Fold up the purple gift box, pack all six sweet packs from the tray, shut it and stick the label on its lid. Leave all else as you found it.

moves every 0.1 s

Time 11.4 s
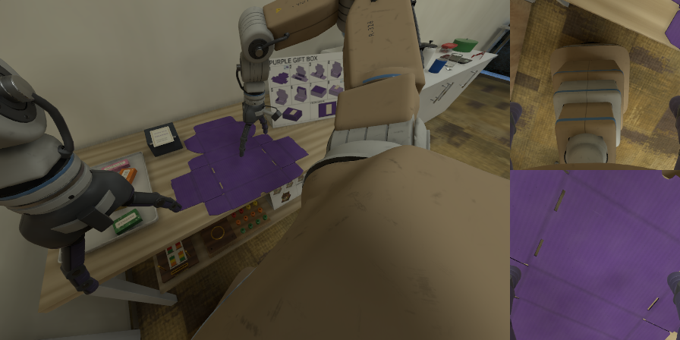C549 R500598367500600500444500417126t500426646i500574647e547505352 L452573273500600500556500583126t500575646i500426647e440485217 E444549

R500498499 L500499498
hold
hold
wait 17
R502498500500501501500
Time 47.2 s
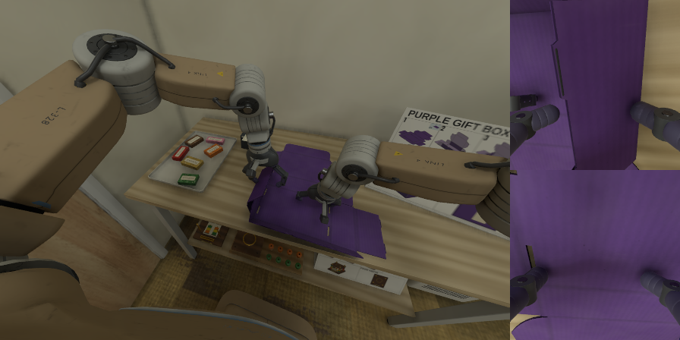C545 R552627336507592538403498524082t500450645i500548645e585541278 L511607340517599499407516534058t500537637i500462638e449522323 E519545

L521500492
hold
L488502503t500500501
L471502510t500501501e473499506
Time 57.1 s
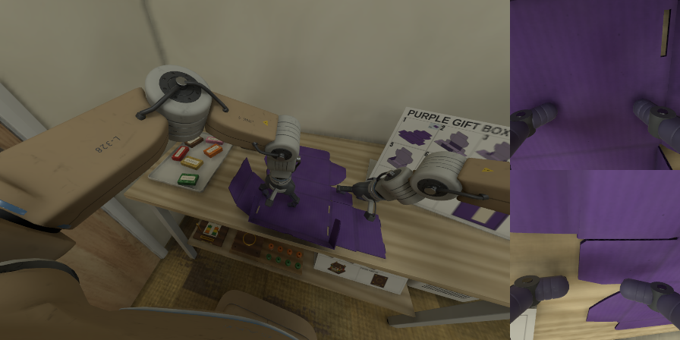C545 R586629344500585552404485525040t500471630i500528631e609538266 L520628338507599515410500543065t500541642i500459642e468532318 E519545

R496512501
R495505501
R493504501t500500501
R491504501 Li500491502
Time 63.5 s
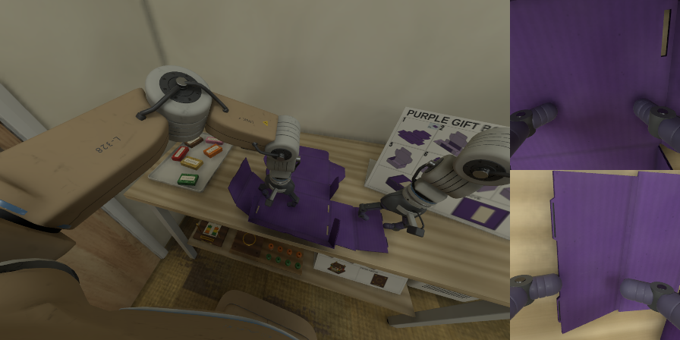C545 R589621314486599510406484531046t500465633i500528631e615529260 L520628338507599516410500543066t500542642i500459642e468533318 E519545

R474481508t500513495
R470486509t500515495
R470489509t500510500i500509506
R485482504t500500510i500510508 Lt500502501
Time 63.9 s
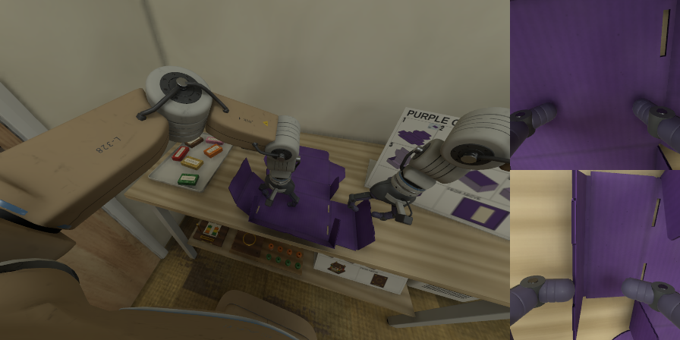C545 R580614317486599510406484531038t500476627i500532634e610524263 L520628338507599516410500543065t500541642i500459643e469533318 E519545

R505474497t500492512 Li500484502
R525489490t500490507
R534513487t500492502 Lt500504501i500485502
R528535489t500493501
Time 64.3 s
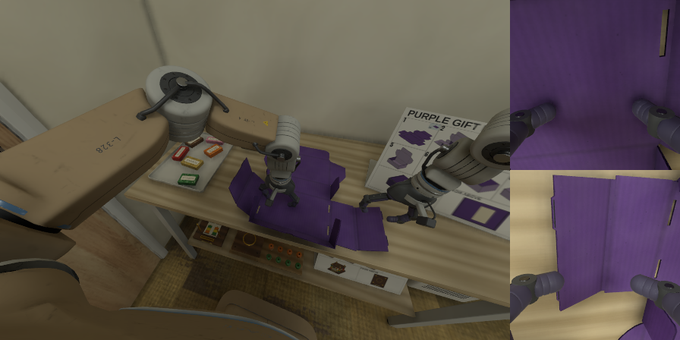C545 R590614313485598510406483531056t500465638i500538638e615523258 L520628338507599516410500543066t500541642i500459643e469533318 E519545

R514543494t500496500e506523501 Li500485502
R499536500 Lt500504501
R488524503
R478510507
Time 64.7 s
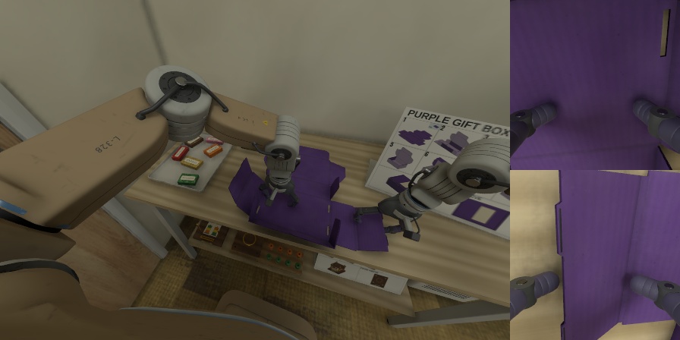C545 R589627313485598510406483531059t500462637i500538638e615531260 L520628338507599515410500543066t500541642i500459643e468532318 E519545

R470501510
R464494512
R463488512
R471480509 Lt500504501
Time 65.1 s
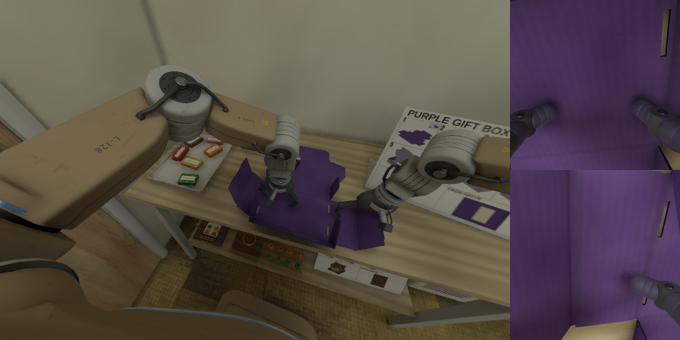C545 R577625317486598510406483531061t500460638i500538638e608531266 L520628338507599515410500543066t500541642i500459643e468533318 E519545

R479472506
R479469507t500505500
R474470508t500506500e482483507
R467474511t500508500e475484510
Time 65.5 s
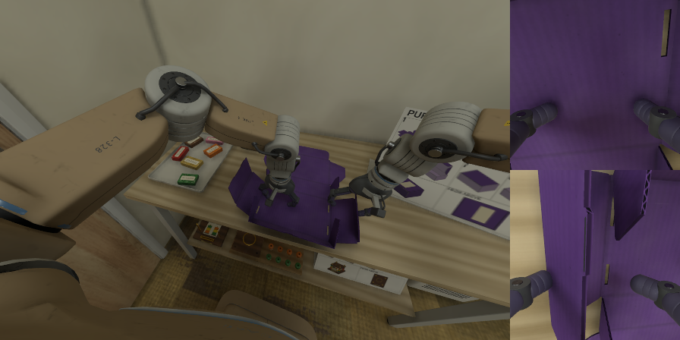C545 R567612321486598510406483531064t500457638i500538638e602525269 L520628338508599515410500543066t500542642i500459643e468533318 E519545

R464480512t500508499
R464488511t500509499
R467496510t500510499
R477501507 Li500483502
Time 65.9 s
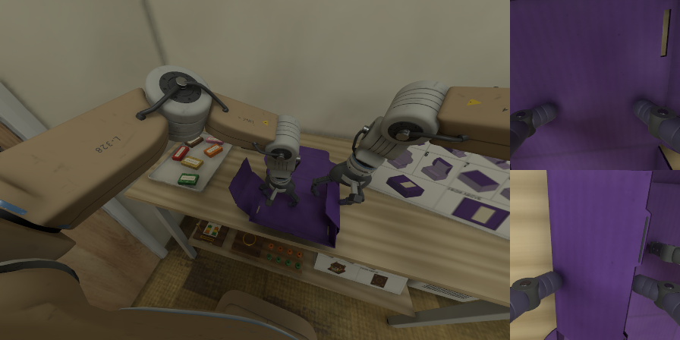C545 R554608325487599509406484531056t500465637i500538638e591521273 L521628338508599515410500543066t500541642i500459643e469533318 E519545

R492502503
R512502496t500501500 Li500484501
R529502490t500499500
R543500484t500497501 Lt500505501
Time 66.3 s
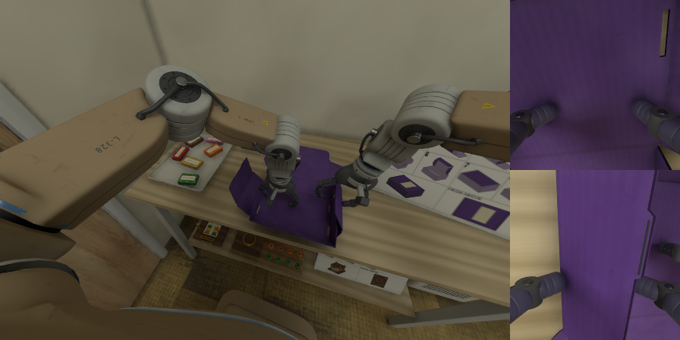C545 R561608323486598510406483531054t500467637i500538638e595522272 L520628338508599516410500543066t500541642i500459642e469532318 E519545

R547496483t500496502
R535483487t500497501e525487481
R518470493t500497500e510480486 Li500484502
R508462497e501477490
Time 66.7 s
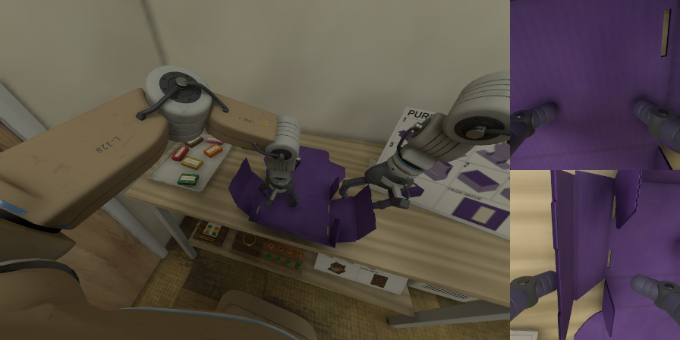C545 R573600319485598511406483531058t500463638i500538638e605517264 L520628338507599516410500543066t500541642i500459642e468533318 E519545

R507466500501500499500t500501497i500494492e498480492
R512479517509501495500t500512492i500488492
R517495534517501490500i500489494
R520504544522501487500i500491498
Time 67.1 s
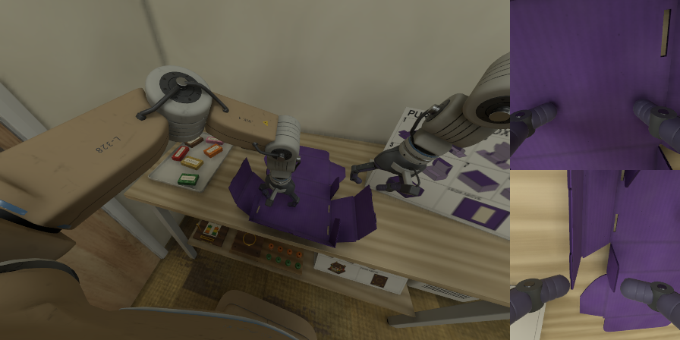C545 R579594328494596526405486529037t500473631i500527631e605512262 L520628338507599516410500543066t500541642i500459642e469533318 E519545

R516507544522501487500
R499513537516501491500t500501500 Li500483502
R481520529t500502500 Lt500505502
R471524524t500504500i500499499
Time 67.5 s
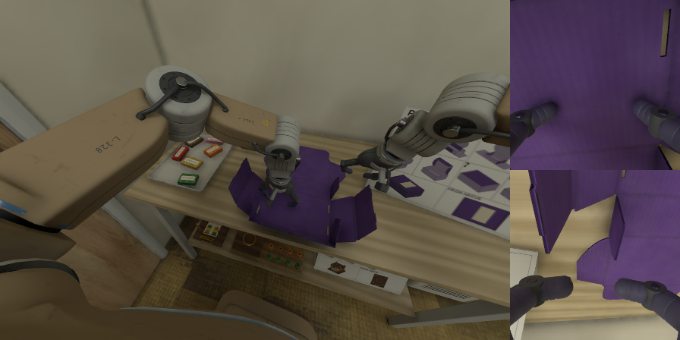C545 R578600343504591542404491528031t500475630i500523631e601518267 L520628338507599516410500543066t500541642i500459642e468533318 E519545

R470523521t500502500i500499500
R480515513t500501500
hold
R498500500 Li500484502
